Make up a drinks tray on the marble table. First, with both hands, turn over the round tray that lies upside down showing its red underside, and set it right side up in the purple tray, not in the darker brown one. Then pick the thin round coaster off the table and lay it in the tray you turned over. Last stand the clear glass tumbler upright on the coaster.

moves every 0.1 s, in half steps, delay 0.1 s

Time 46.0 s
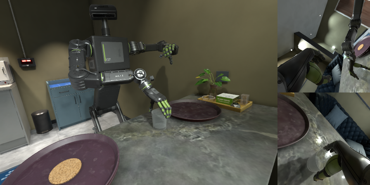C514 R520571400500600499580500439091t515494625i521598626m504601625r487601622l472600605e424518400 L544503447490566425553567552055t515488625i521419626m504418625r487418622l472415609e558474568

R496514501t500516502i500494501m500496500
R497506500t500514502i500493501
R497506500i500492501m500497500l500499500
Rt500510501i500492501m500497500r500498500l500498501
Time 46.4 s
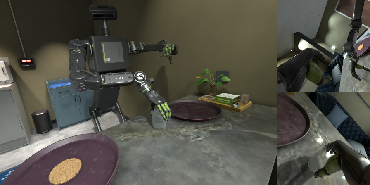C514 R519573400500600499579499439080t515502626i521596627m504597625r487597622l472597606e424519400 L543503447490565425553567552055t515488625i521419626m504418625r487418622l472415609e558474567

Rm500498500
Rt501510501
hold
hold
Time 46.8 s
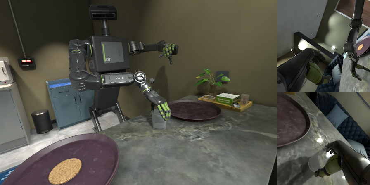C514 R519573400500600500579500439077t515503626i521594627m504595626r488595622l472595607e424519400 L544503447490566425553567552055t515488625i521419626m504418625r487418622l472415609e558473567

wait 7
R499502498
R499500498
R497498500
R497488500
R499474498t500510500i500493500m500498500r500498500l500499500
R499452498
R497430500i499492501
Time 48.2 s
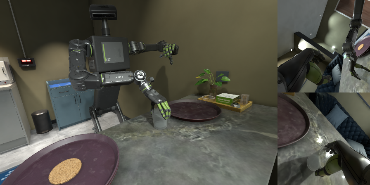C514 R519568400500600500579500439072t515506626i521593626m504594626r488594622l472594607e424517399 L544503447490566425553567552055t515488625i521419626m504418625r487418622l472415609e558474568

R492416496t500509500i499491501m500497500r500498500l500499501e500462479
R484414490m500496500r500498500e495458475
R464432476t501510500m500497500e472468473
R438458458501502502500i500492500r500499500l500498501e443480472
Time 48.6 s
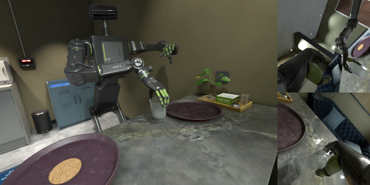C514 R516552397500600499580499440071t515506626i521592627m504593626r488592622l472593608e421510394 L544503447490566425553567552055t515488625i521419626m504418625r487418622l472415609e558473568

R418478443501504502500r500499500e421484475
R410490440502504499500e410486479
R410498440502504499500t500511499i499492500m500497500r500499500e407486486
R410500440e413484492
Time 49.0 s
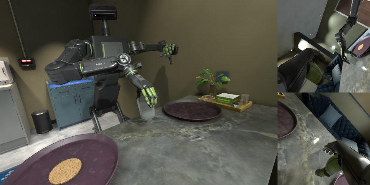C514 R497549385500600500578499437071t515506626i521591626m504593626r488591622l472592608e402507390 L543503447490566425553567552055t515488625i521419626m504418625r487418622l472415609e558473568

R413496440501502502500e414480497
R412498438501504502500t501513499i499490500m500495499r500497500l500498501e415476501
R412498438500504500500
R412496438500504500500t501514499i500489500m500494500r500497500l500497501
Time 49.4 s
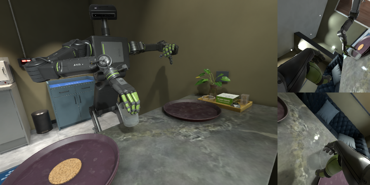C514 R478549371500600500576500436070t515506625i521590626m504592625r488588622l472590609e382502390 L544503447490566425553567552055t515488625i521419626m504418625r487418622l472415609e558473568

R412496438500504500500
R412498438500504500500
R410498440500504500500
R411498441
